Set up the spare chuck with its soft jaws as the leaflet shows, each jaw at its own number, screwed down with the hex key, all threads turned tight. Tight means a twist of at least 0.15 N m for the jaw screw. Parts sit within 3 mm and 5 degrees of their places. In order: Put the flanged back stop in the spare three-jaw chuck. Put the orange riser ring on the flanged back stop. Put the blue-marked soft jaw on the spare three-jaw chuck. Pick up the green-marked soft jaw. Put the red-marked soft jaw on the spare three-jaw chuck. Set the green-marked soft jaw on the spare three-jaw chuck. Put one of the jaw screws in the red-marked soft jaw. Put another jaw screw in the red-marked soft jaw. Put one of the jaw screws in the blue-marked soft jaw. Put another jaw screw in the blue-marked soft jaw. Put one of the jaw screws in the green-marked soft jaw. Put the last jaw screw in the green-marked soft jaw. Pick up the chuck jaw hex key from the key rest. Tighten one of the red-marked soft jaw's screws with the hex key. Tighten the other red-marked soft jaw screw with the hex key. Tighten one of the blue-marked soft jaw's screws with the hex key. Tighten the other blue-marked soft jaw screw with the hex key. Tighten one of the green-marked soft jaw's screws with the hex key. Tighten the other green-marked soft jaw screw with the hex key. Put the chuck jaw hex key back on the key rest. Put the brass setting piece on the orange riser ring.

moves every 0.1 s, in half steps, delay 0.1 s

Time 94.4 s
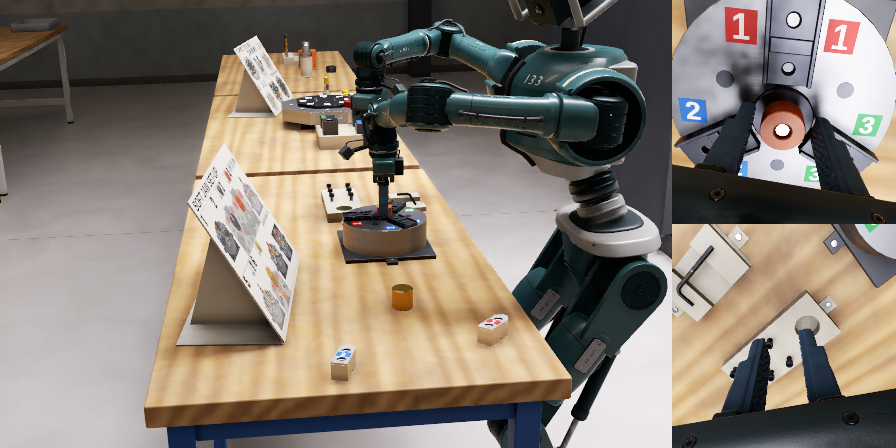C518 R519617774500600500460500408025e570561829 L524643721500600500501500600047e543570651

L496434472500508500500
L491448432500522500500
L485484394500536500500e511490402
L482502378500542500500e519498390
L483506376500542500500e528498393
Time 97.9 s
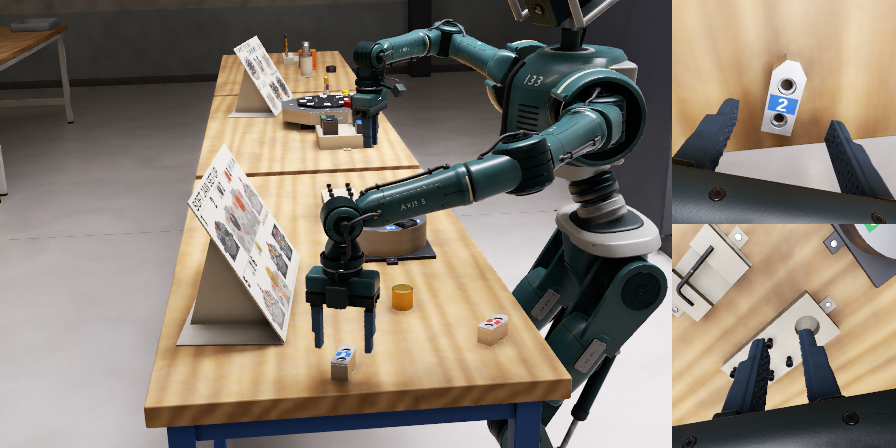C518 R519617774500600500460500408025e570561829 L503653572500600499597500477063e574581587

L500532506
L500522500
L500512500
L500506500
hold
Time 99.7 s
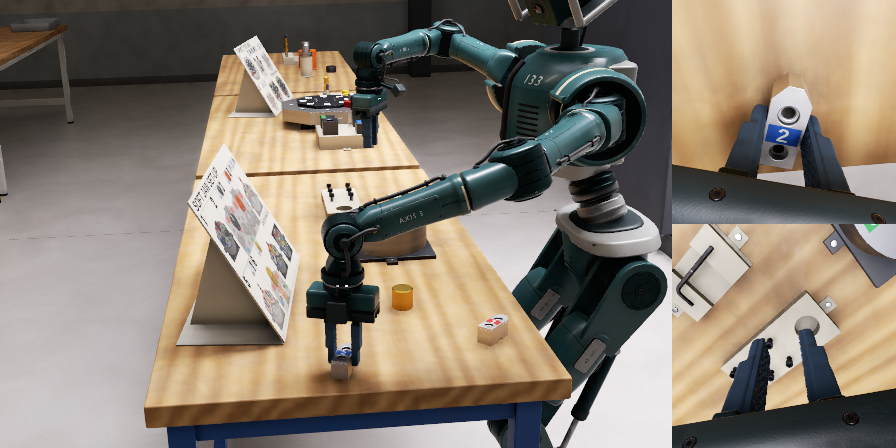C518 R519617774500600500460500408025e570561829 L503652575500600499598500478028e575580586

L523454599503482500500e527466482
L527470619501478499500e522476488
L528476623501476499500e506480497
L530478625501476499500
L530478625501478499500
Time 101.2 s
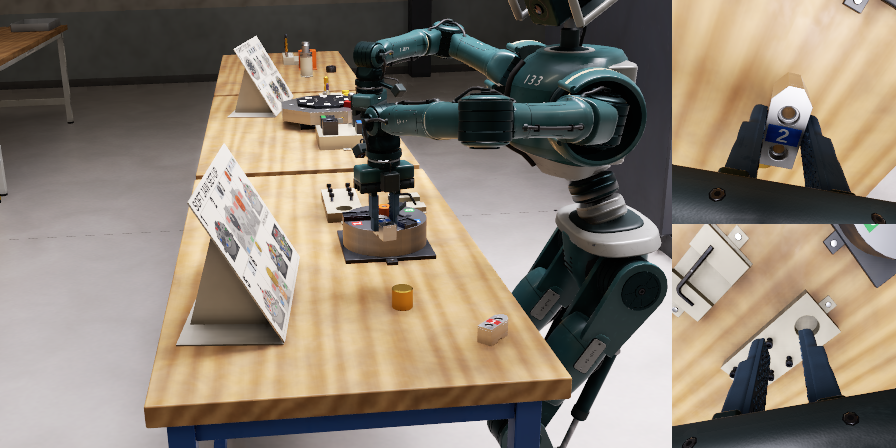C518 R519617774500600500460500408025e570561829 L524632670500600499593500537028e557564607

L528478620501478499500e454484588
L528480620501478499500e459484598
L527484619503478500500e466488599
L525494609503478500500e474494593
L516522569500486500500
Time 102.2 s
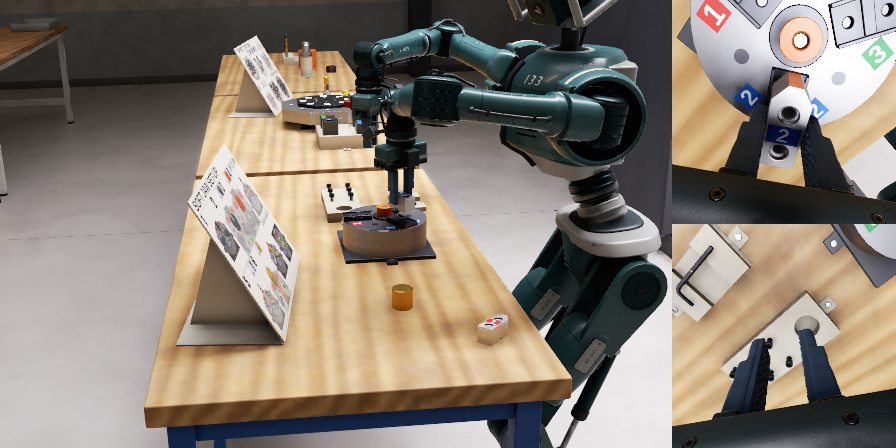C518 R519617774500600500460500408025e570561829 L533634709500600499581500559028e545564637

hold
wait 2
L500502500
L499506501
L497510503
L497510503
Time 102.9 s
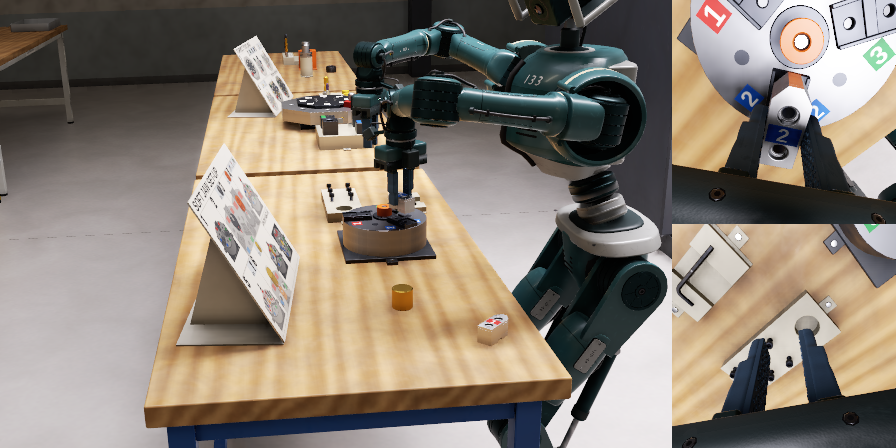C518 R519617774500600500460500408025e570561829 L532635709500600499581501559028e545565637

L500508503
L501508501
L500510500
L500510500
L500510500
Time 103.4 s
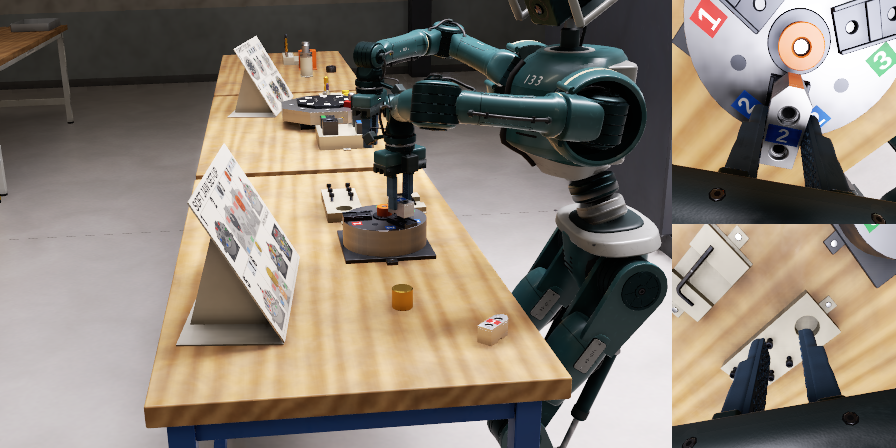C518 R519617774500600500460500408025e570561829 L532637710500600499581500559028e545567638

L500510500
L500508500
L500508500
L500510500
L500510500
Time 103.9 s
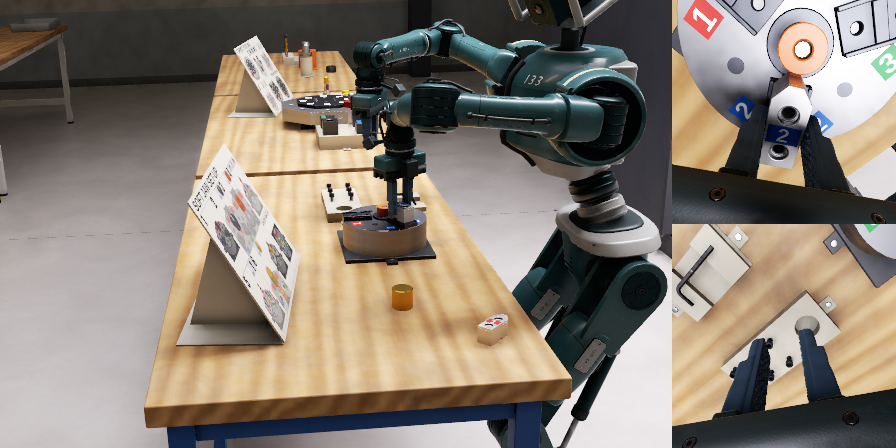C518 R519617774500600500460500408025e570561829 L533640709500600499581501559028e544568638

hold
L500500500
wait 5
L500500500500500500514
hold
hold
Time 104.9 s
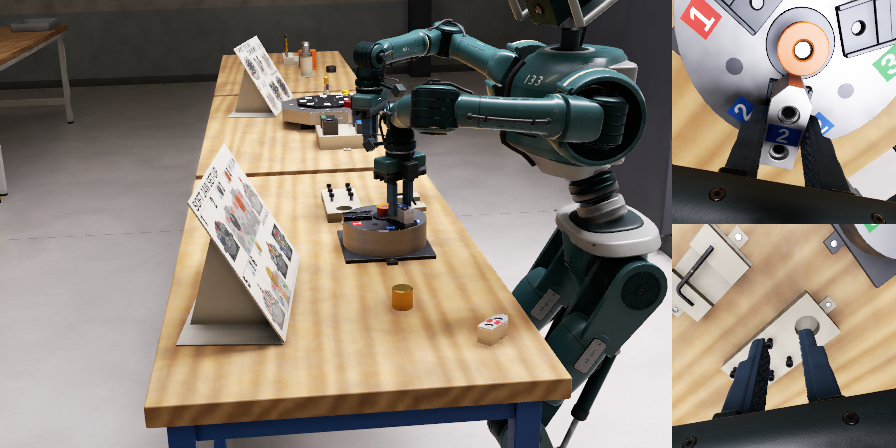C518 R519617774500600500460500408025e570561829 L532641710500600499581501559036e544568638

hold
hold
hold
L500464497
L501428490
L511422458
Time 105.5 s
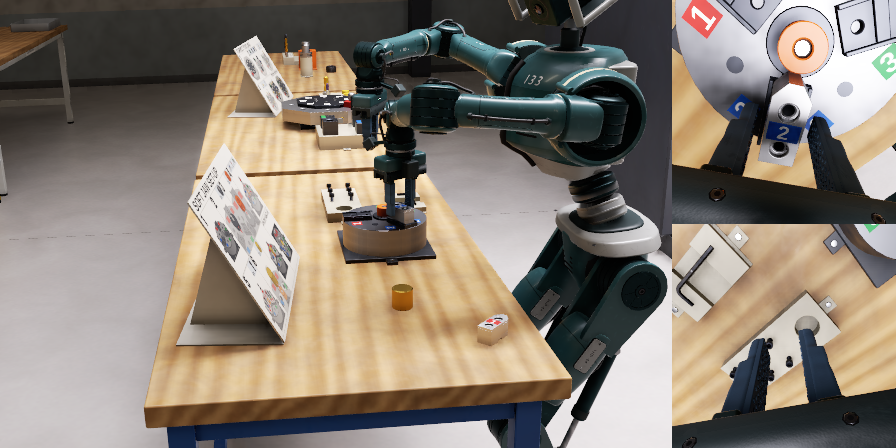C518 R519617774500600500460500408025e570561829 L533633709500600499581501559042e545565636

L522436425
L527448405e537468403
L529456397e546472399
L532458394e556480397
L532458394e563488401
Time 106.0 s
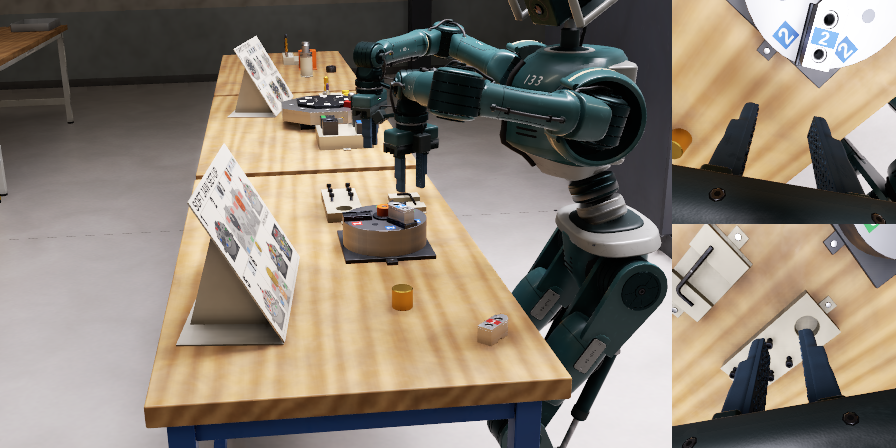C518 R519617774500600500460500408025e570561829 L540618684499600500581501559042e556557611

L531458392e572492406
L531458392e581496409
L531460392e588502415
L531458392
L532458394
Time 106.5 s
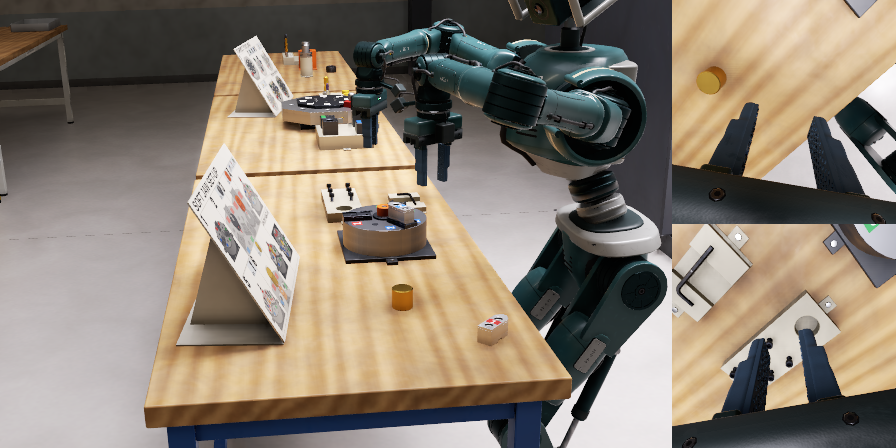C518 R519617774500600500460500408025e570561829 L549606655500600500581500559042e579557587

L530462402
L518476438
L507492477
hold
hold
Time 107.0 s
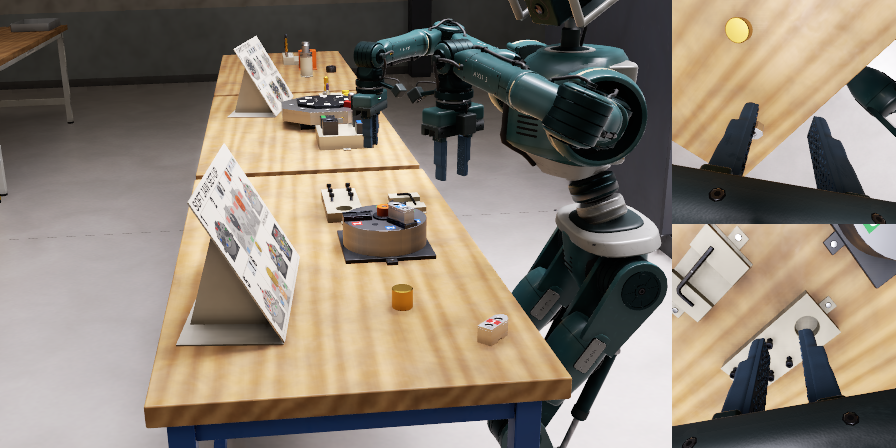C518 R519617774500600500460500408025e570561829 L553601642500600500581500559042e592560579

hold
B499501499
B498503497
B496505496
B495507494
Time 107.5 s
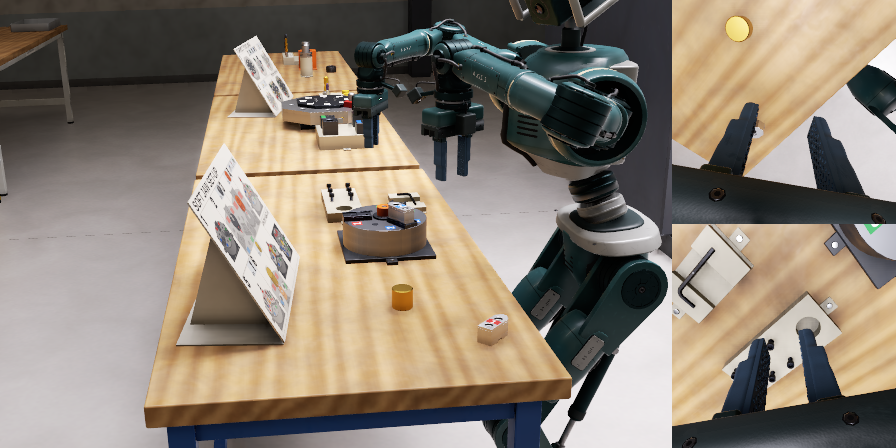C518 R521617774500600500459500409025e572561828 L554601641501600500581500558042e592560579

B493510492
B492512490
B490514488
B489515486
B487517485
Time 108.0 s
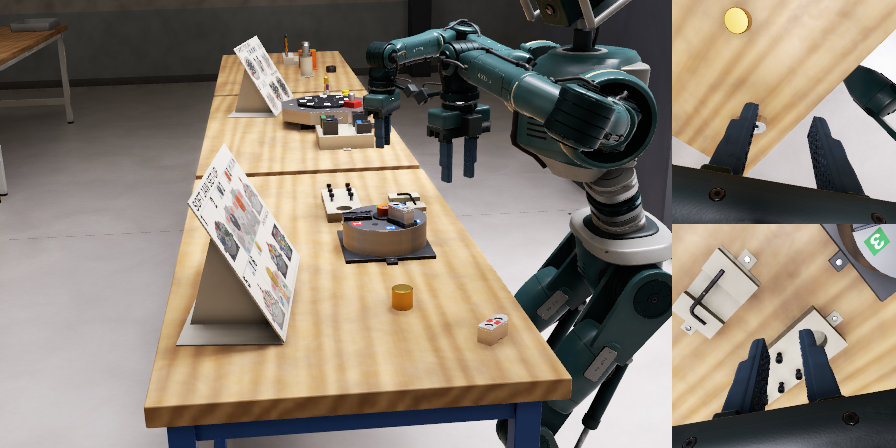C518 R528617772500600500456500410025e583561824 L556601638501600500584500555042e592560574

B486519483
B485522481
B484524480
B482525479
B481526477
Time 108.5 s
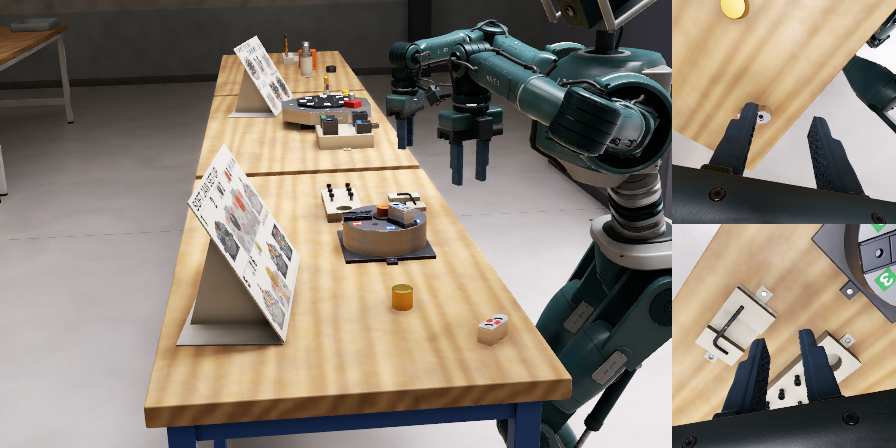C518 R545617767500600500449500414025e601561816 L562601631501600500588500548042e592560565

L500500500 B480528475
B479530474
B478531473
B478532472
B477534471
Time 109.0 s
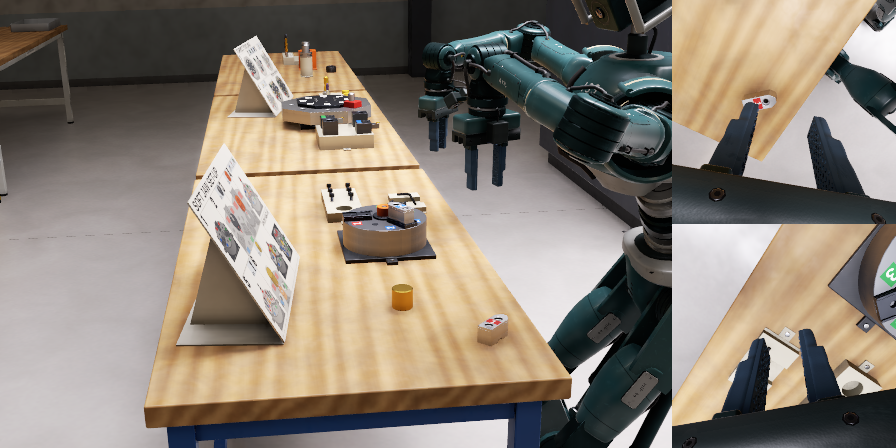C518 R565617759500600500440500420025e625561803 L567601623500600500592500539042e591560554

B476536470
B475536469
B474537468
B473538467
B473539467
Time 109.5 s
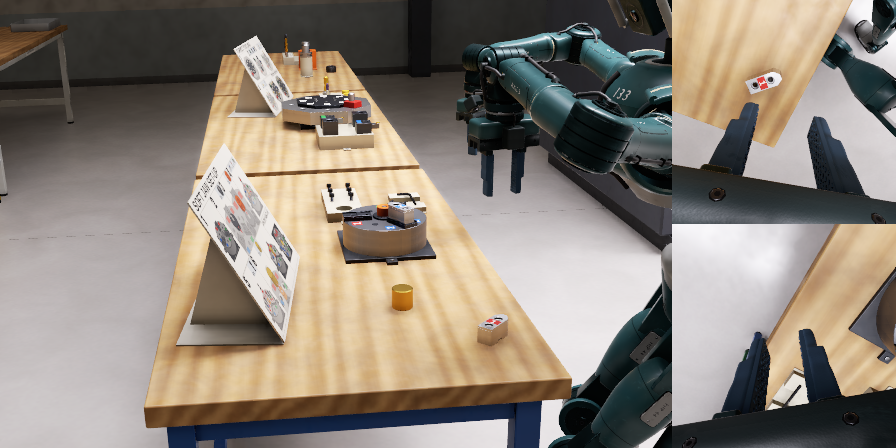C518 R587617747500600500431500428025e652561783 L573601611500600500596500527042e588560541

B473539466
B473540465
B472541465
B472541465
B472541465
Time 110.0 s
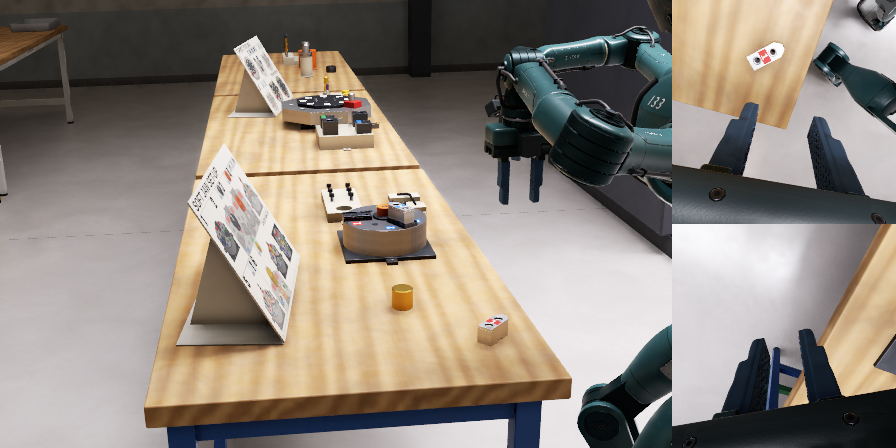C518 R610617731500600500422500438025e678561758 L578601598500600500599500514042e583560526

B472541465
B471541465
B471541465
B472541465
B473540465
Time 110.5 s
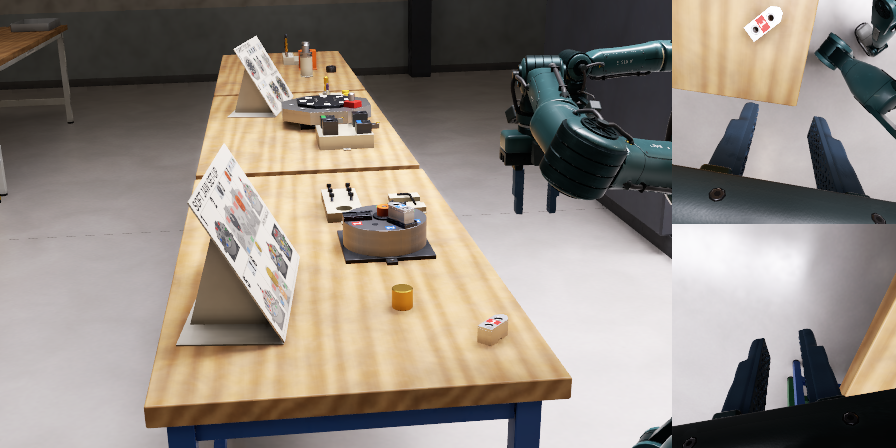C518 R628617713500600500415500448025e702561729 L580601586500600500600500502042e576560512

B473540465
B473539466
B473538467
B474538468
B475537469
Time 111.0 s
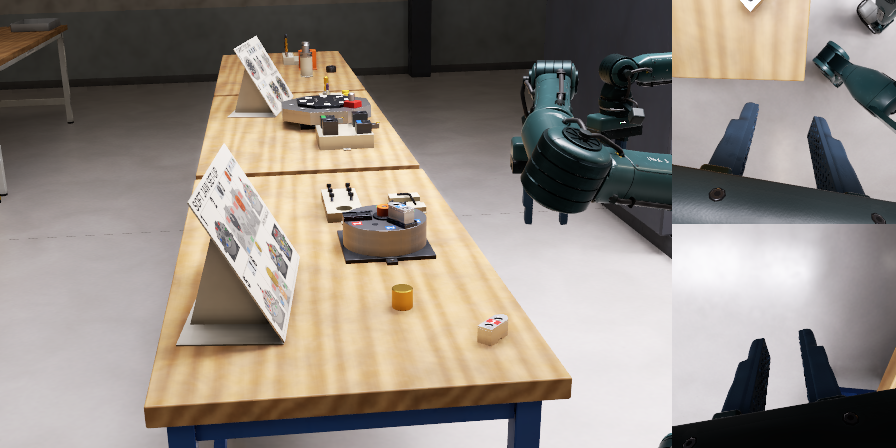C518 R645617693500600500409500459025e721561699 L581601572500600500599500489042e568560500

B475536469
B476534470
B477533471
B478532473
B478531474
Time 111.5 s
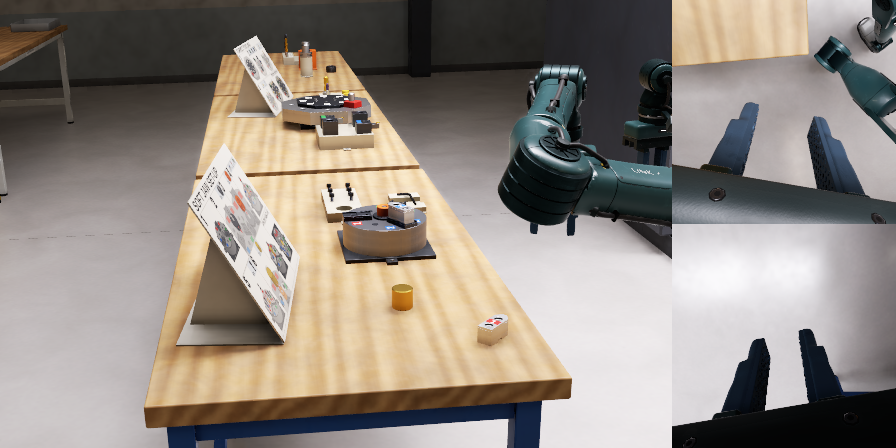C518 R659617672500600500404500470025e733561671 L581601560500600500597500477042e559560491

B479529475
B481527476
B482525477
B483524479
B484523481
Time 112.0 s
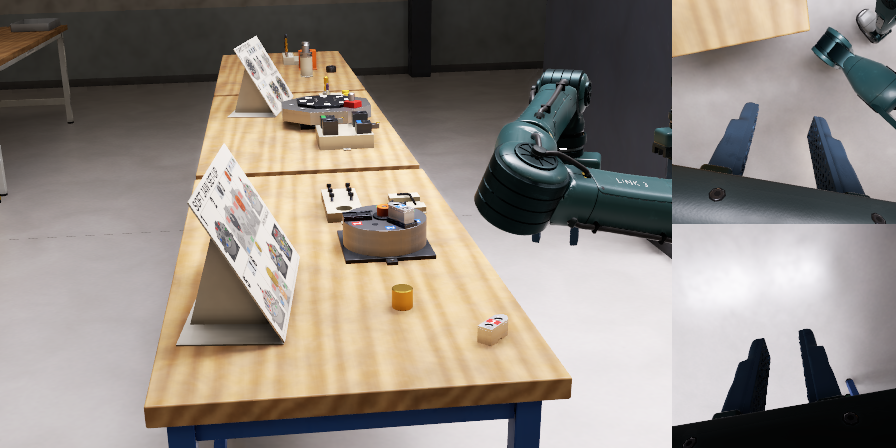C518 R667617656500600500402500479025e742561648 L580601551500600500595500469042e552560484

B486520483
B487518484
B488516485
B490515487
B491513489
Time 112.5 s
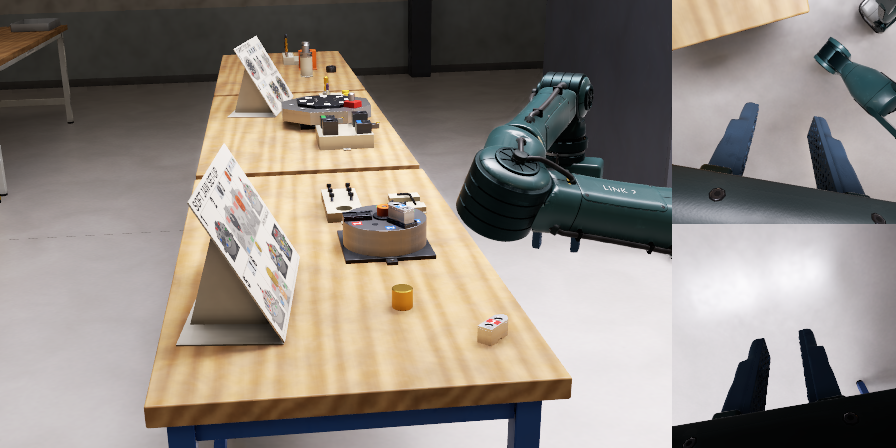C518 R671617646500600500401500484025e746561632 L578601546500600500593500464042e547560479

B492510491
B494508493
B496506495
B497504497
hold
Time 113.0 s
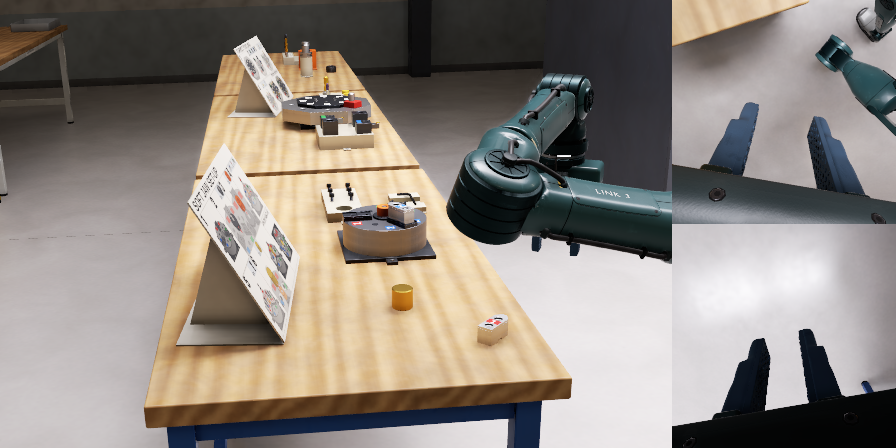C518 R673617641500600500401500486025e747561625 L578601543500600500592500461042e544560478

B500501499
B500501499
B499503498
B499504497
B499505497
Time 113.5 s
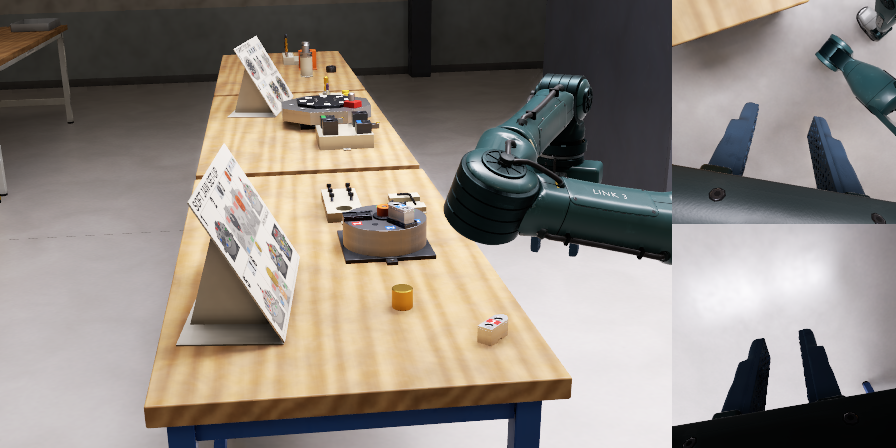C518 R673617640500600500401500487025e747561624 L577601543500600500592500461042e543560478

B498506496
B498507495
B498508494
B498509494
B497510493
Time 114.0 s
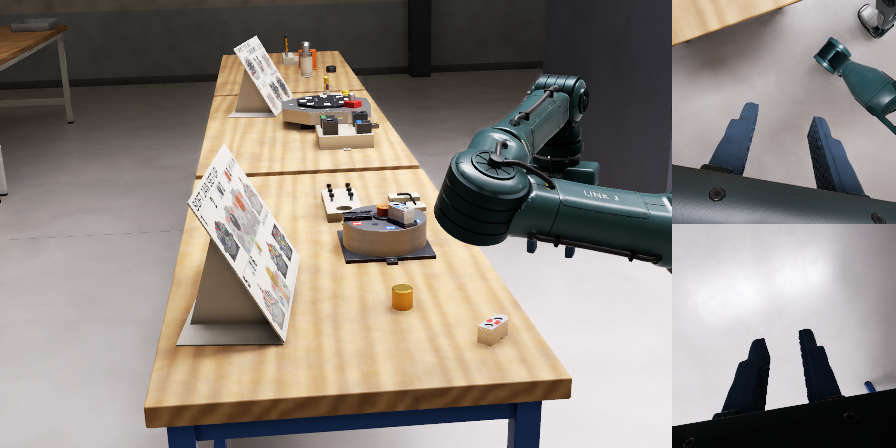C518 R673617637500600500401500489025e746561619 L575601541500600499591500459042e540560477

B497512492
B497513491
B497514490
B496514490
B496516489
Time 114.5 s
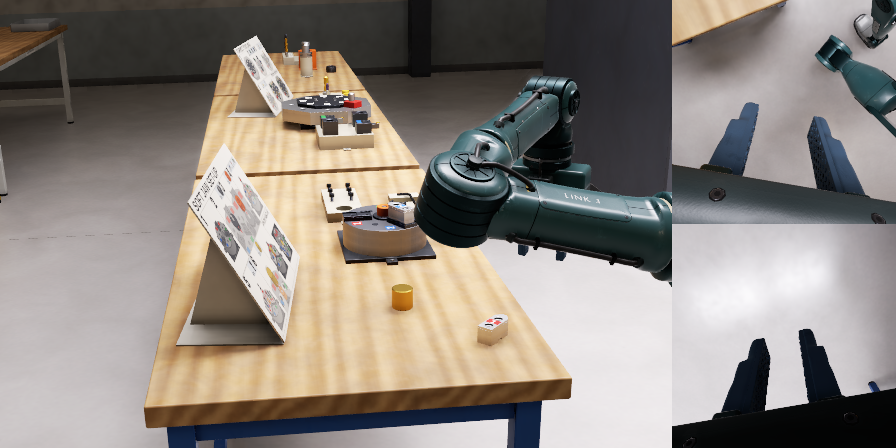C518 R673617630500600500400500493025e745561611 L571601539500600499590500455042e534560476

B496517488
B496518487
B495519487
B495520486
B495521486
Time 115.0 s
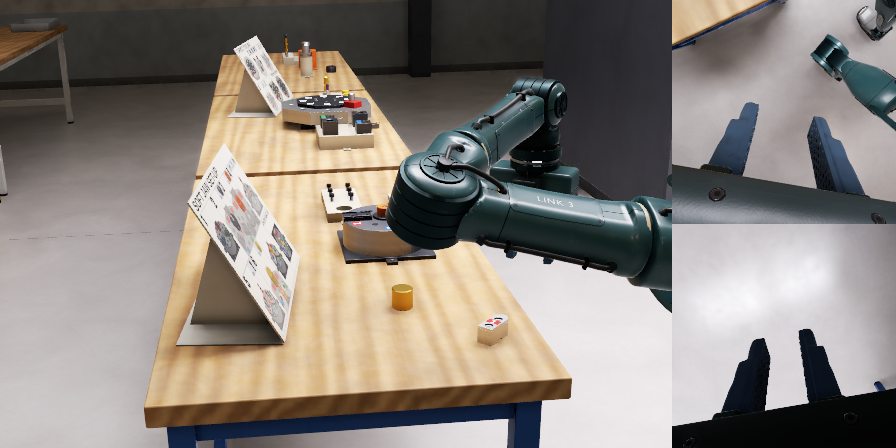C518 R672617621500600500400500498025e743561599 L566601535500600500587500451042e526560474

B495522485
B494523484
B494524483
B494524483
B494525482
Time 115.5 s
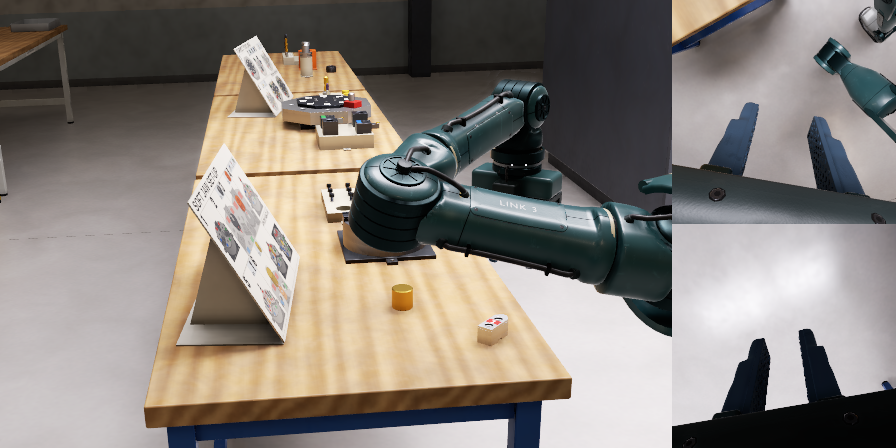C518 R670617611500600500400500504025e740561584 L559601532500600499584500446042e515560474

B493527481
B493528481
B493528481
B493529480
B493530479
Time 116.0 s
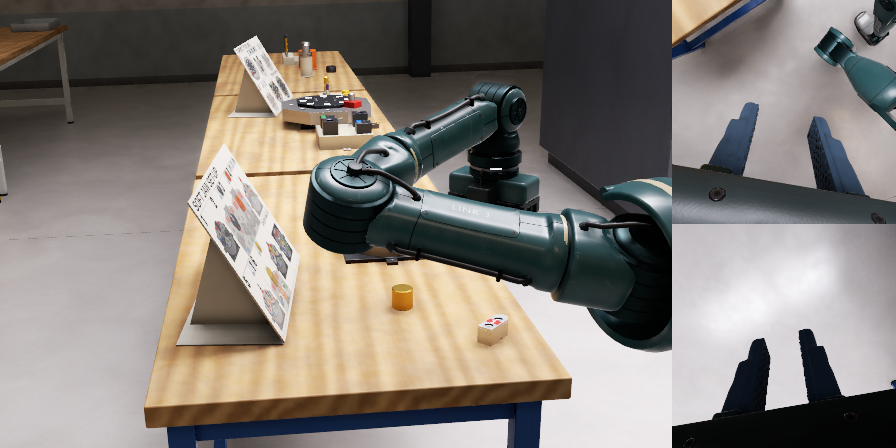C518 R667617600500600500401500511025e735561567 L551601529500600499580500440042e503560473

B493531478
B493532478
B492532478
B492533477
B492533477
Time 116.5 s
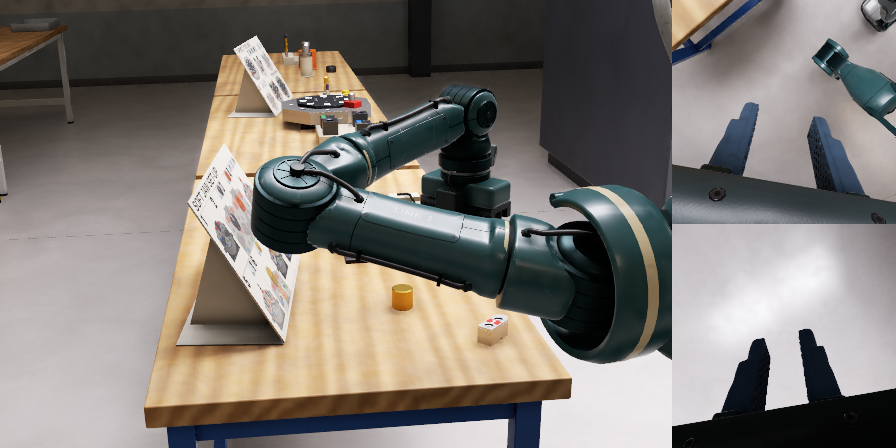C518 R662617585500600500402500520025e728561548 L540601525500600500574500433042e488560474

B492534476
B492535476
B492536475
B491536475
B491537474
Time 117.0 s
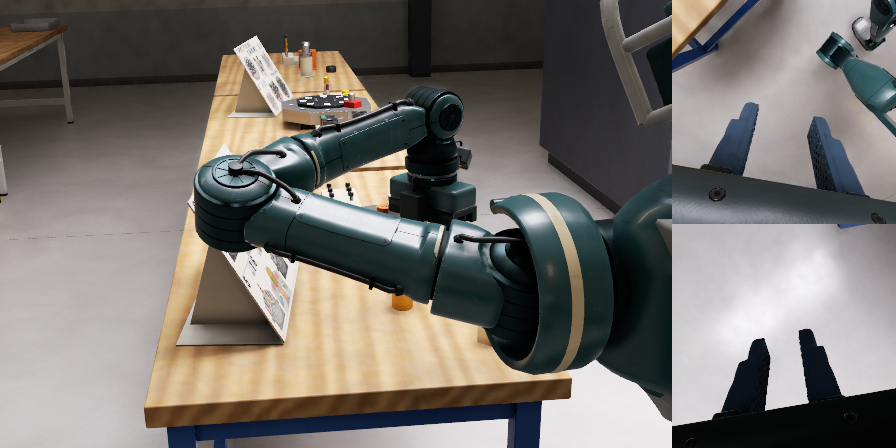C518 R656617570500600500404500529025e718561527 L528601522500600499567500426042e472560476

B491537474
B491538474
B491538474
B491539473
B491539473
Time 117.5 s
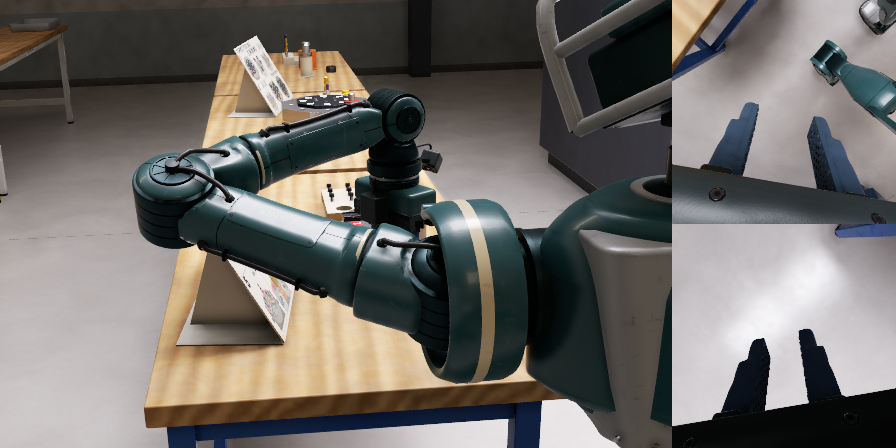C518 R649617557500600500408500538025e705561506 L517601520500600500560500420042e455560481

B491540472
B491540472
B491540472
B491540472
B490540472
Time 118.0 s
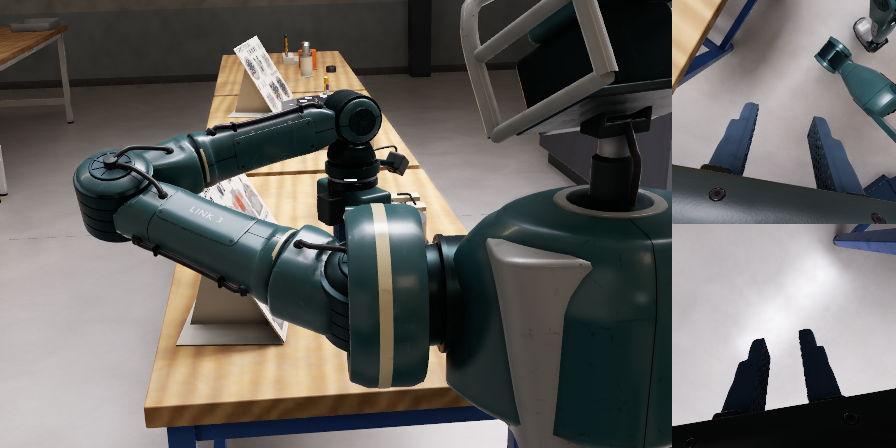C518 R637617541500600500413500549025e689561486 L502601520500600499550500414042e438560487

B490541472
B490541472
B491541471
B491541471
B490542471
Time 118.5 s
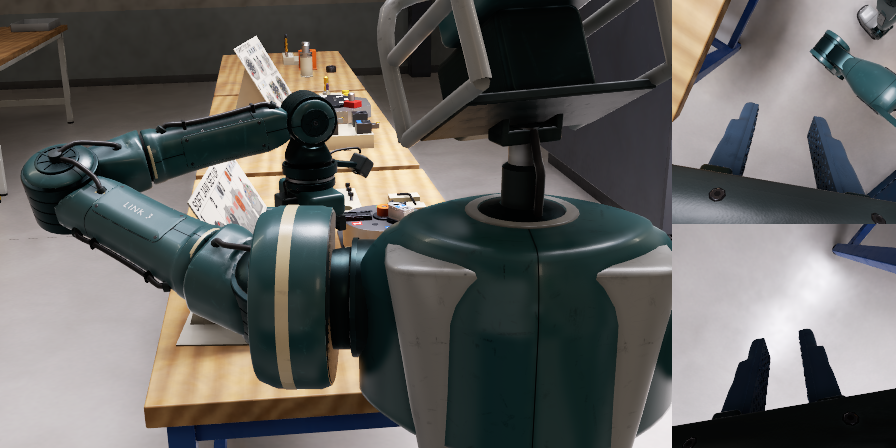C518 R627617528500600500418500557025e670561467 L490601521500600500542500409042e421560495

B490542472
B490542471
B491541471
B491541471
B490541472
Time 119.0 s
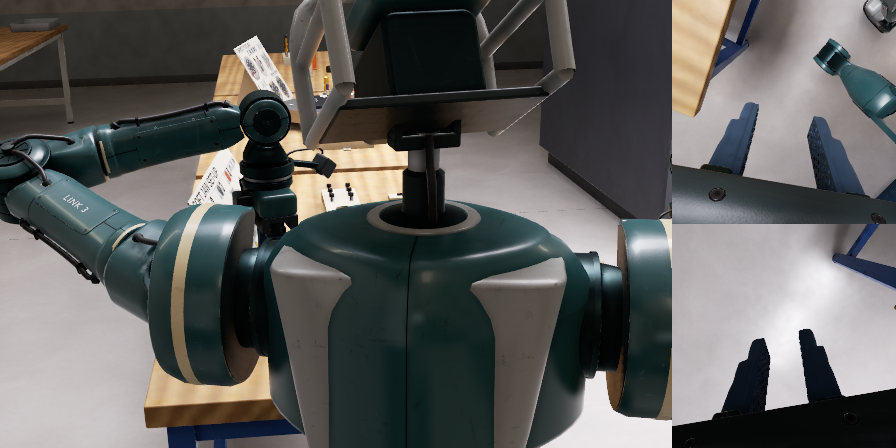C518 R612617514500600500425500567025e650561450 L475601524500600500530500405042e405560506

B490541471
B490541471
B491541472
B491541472
B491541472
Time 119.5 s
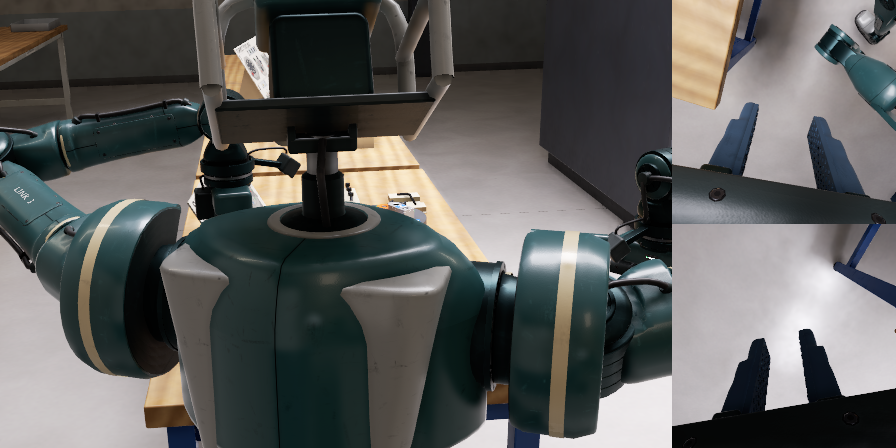C518 R598617505500600500432500574025e628561435 L463601527500600500521500402042e391560517

B490541472
B490540472
B491539472
B491539473
B491539473
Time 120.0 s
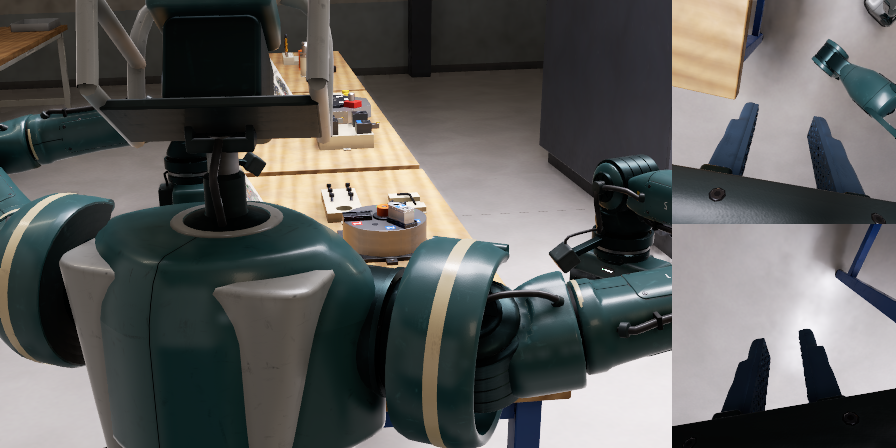C518 R583617495500600500441500580025e604561423 L451601532500600500510500401042e378560530

B491539473
B491538473
B491538474
B491537474
B491537475
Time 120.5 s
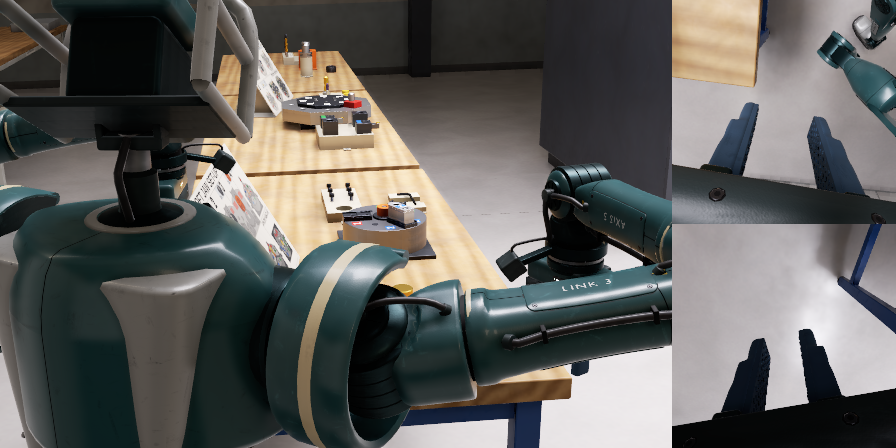C518 R567617488500600500449500586025e581561414 L440601538500600500500500400042e367560544

B492536475
B492535476
B492535476
B492534476
B492534476
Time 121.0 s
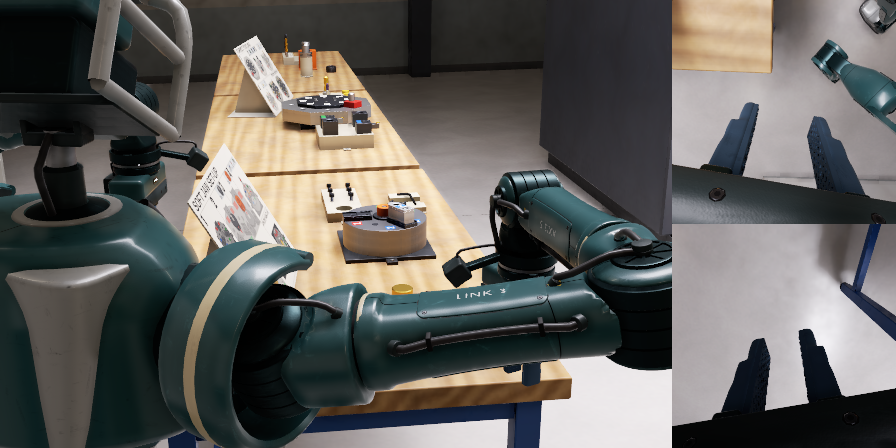C518 R552617483500600500457500590025e560561408 L430601545500600500491500400042e358560557

B492533477
B492532478
B492531478
B493530479
B493530480
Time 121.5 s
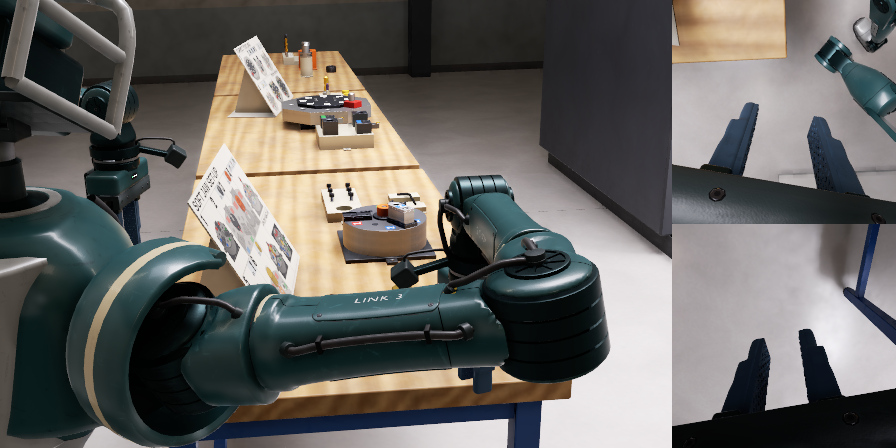C518 R538617480500600500465500594025e539561404 L422601552500600500482500402042e351560570

B493529480
B493528480
B494527481
B494527482
B494526482
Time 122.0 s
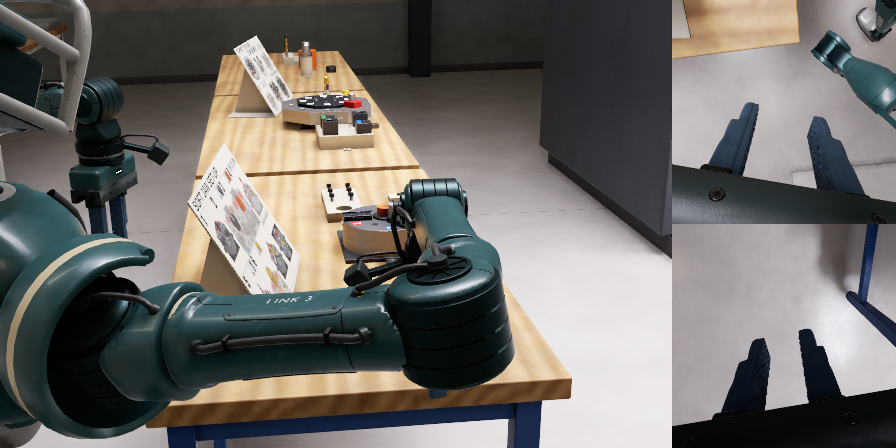C518 R526617478500600500472500596025e521561403 L416601558500600500475500403042e346560582

B494524483
B494523483
B494523484
B495522485
B495521486
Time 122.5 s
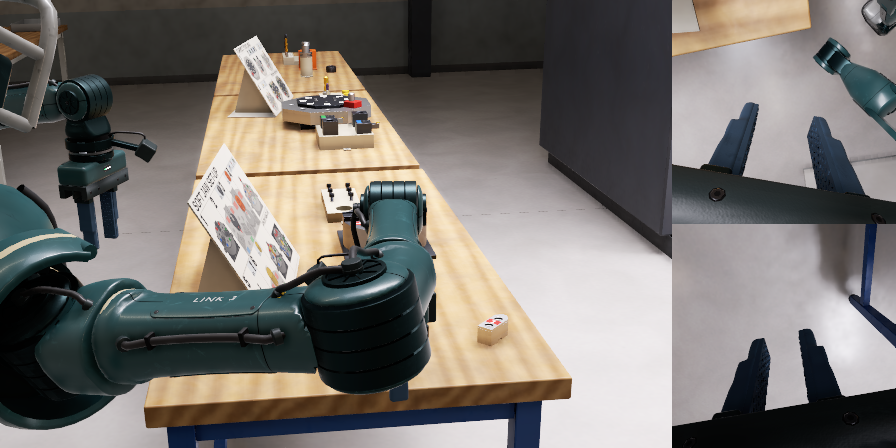C518 R514617477500600500479500598025e506561402 L410601565500600500468500405042e342560592

B495520486
B495519487
B496517488
B496516488
B496516489
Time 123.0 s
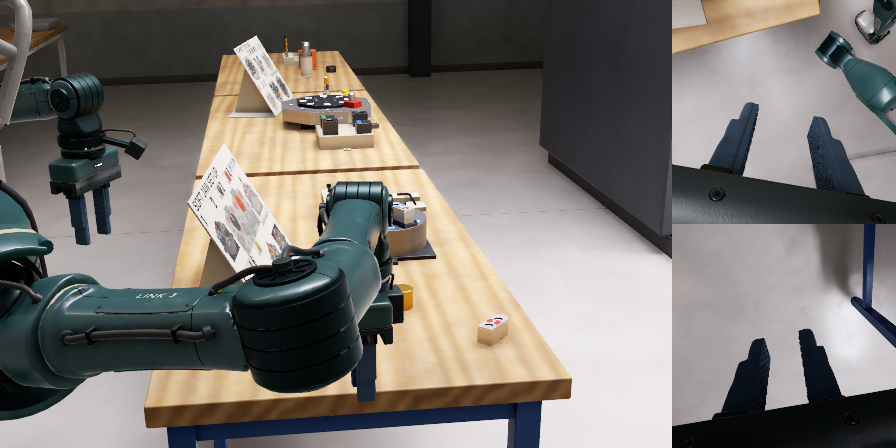C518 R507617477500600500483500599025e494561402 L407601569500600500464500407042e340560600

B496515490
B497513491
B497512491
B497511492
B497510493
